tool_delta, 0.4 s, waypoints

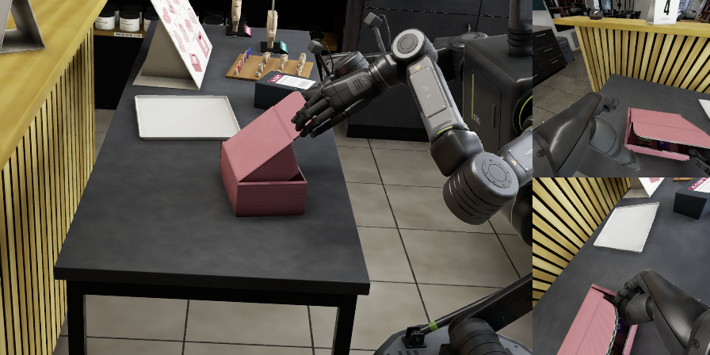R 72 707 1718, -60 58 -55, -37 40 84, 0, tips 18 38 124, 21 53 125, 4 54 126, -12 48 120, -28 50 109. L 151 586 1521, -34 81 48, 79 -3 61, 96, tips 15 12 123, 21 -106 124, 4 -106 125, -12 -106 122, -28 -103 103. Base. Camera 1614, 3 43 90, 100 -7 0

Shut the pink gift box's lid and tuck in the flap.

R500499500500499500499t505517494i499493498m500494497r500499500l500501500 L557507487505480530500t500499500i500499500m500500500r500500500l500499500 B500500500
